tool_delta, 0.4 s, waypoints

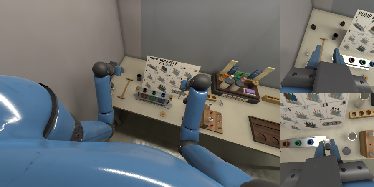R 282 566 389, 10 88 47, 98 0 -21, 19. L -141 531 515, 19 71 68, 96 0 -27, 38. Base. Head 18 58. Camera 1653, 0 85 53, 100 0 0

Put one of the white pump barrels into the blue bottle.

R518399510509502485494 L500500500 B500500500 E499500
